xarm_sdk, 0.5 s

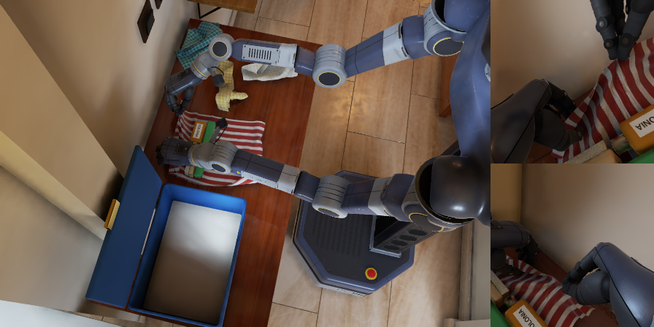R 718 -32 91, 5 41 -91, 90 38 22, 0, tips 16 40 125, 21 49 125, 7 46 125, -12 47 121, -28 49 109. L 710 83 34, 33 -9 -94, -94 4 -33, 16, tips 15 -29 124, 21 -61 125, 4 -60 125, -12 -56 121, -28 -61 109. Base. Camera 402 538 1233, 7 -37 -93, -97 -23 2
right.set_servo_cartesian([717.5, -32.0, 91.4, 166.4, -20.2, 117.8])
right.set_gripper_position(0)
right.move_thumb(16.0, 40.4, 124.8)
right.move_index(20.9, 48.8, 125.2)
right.move_middle(7.4, 46.3, 125.1)
right.move_ring(-12.3, 46.7, 121.2)
right.move_little(-28.0, 48.7, 108.8)
left.set_servo_cartesian([710.1, 82.8, 33.6, -160.4, -4.0, -93.7])
left.set_gripper_position(146)
left.move_thumb(15.1, -29.5, 124.1)
left.move_index(20.6, -61.5, 125.2)
left.move_middle(4.0, -60.4, 125.1)
left.move_ring(-12.5, -55.7, 121.3)
left.move_little(-27.5, -60.6, 109.3)
base.move(0.0, 0.0, 0.0)

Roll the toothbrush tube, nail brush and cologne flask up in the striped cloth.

right.set_servo_cartesian([717.4, -32.3, 91.5, 166.4, -20.2, 117.8])
right.move_thumb(19.0, 72.4, 109.0)
right.move_index(19.0, 30.4, 116.3)
right.move_middle(5.2, 38.2, 120.2)
right.move_ring(-12.3, 46.5, 121.1)
right.move_little(-27.9, 48.6, 108.7)
left.set_servo_cartesian([704.9, 83.9, 31.7, -160.3, -4.0, -93.7])
left.set_gripper_position(11)
left.move_thumb(15.3, -37.1, 124.2)
left.move_index(20.6, -53.4, 125.2)
left.move_middle(4.0, -50.8, 125.2)
left.move_ring(-12.5, -47.3, 121.9)
left.move_little(-27.7, -50.0, 109.4)
base.move(-0.1, 0.0, 0.0)
